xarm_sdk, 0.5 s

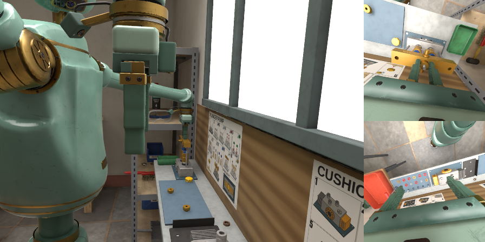R 277 -401 414, 0 0 -100, 0 100 0, 110. L 452 534 195, -1 0 -100, -5 100 0, 21. Base. Camera 299 -715 480, 11 98 -16, 99 -10 3
right.set_servo_cartesian([277.0, -400.7, 414.4, -180.0, -0.1, 180.0])
right.set_gripper_position(850)
left.set_servo_cartesian([452.5, 534.0, 195.5, 179.8, -0.3, -177.2])
left.set_gripper_position(166)
base.move(0.0, 0.0, 0.0)

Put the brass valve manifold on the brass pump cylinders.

right.set_servo_cartesian([276.4, -401.3, 414.3, -180.0, 0.0, 180.0])
left.set_servo_cartesian([452.1, 533.1, 187.4, 180.0, -0.3, -177.1])
left.set_gripper_position(0)
base.move(-0.1, -0.1, 0.0)
